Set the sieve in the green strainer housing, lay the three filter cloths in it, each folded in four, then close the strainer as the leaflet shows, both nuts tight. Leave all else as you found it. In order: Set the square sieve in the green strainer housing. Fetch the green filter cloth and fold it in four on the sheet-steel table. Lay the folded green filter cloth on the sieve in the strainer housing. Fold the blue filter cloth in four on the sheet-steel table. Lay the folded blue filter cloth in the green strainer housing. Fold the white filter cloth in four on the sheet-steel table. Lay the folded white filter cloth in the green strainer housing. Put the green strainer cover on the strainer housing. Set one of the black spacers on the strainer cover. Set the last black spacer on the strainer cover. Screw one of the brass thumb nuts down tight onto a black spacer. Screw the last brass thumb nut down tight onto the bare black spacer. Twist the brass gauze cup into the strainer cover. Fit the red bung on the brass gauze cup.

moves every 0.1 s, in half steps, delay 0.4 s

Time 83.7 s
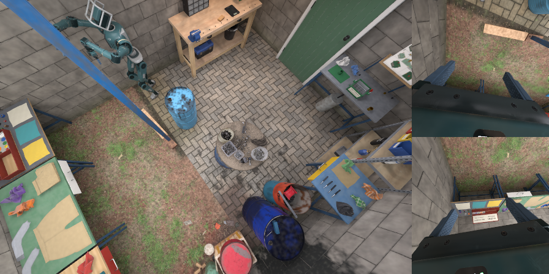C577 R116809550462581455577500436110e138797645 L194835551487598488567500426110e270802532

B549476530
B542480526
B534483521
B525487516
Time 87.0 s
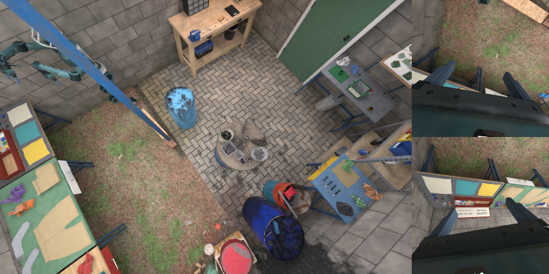C577 R023809462472581448588500452110e026797559 L099836479490599486580500441110e178802476

B525492500
B516495500
B507498500
B504501499
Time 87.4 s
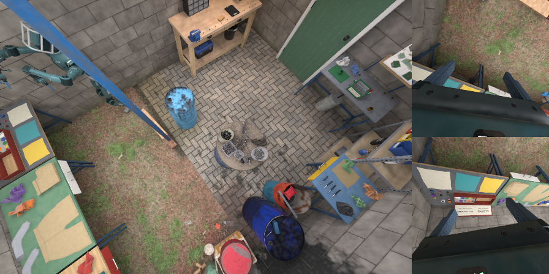C577 R007809451472581448588500453110e007797546 L083836468490599486580500441110e160802463

B509504495
B518508491
B528511487
B536514484
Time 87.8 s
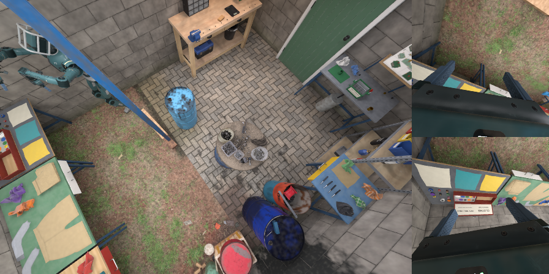C577 R001809446472581448588500453110e001797541 L077836463490599486580500441110e154802458

B543517480
B549520477
B554522475
B557524474
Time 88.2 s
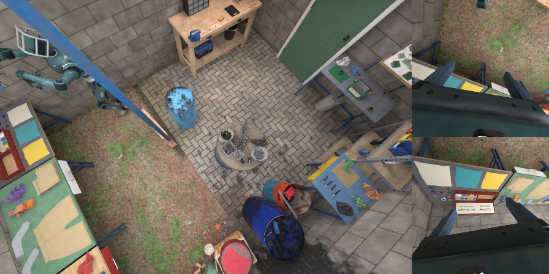C577 R000809440470581449587500450110e000797536 L071835454489598486579500438110e149802449

B560524472
B562525471
B562525471
B561524472
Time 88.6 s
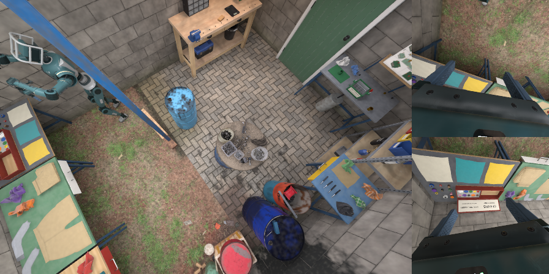C577 R000809424467581451583500444110e000797520 L057836432489599487574500433110e135802424

B558523473
B554522474
B550520477
B544518480
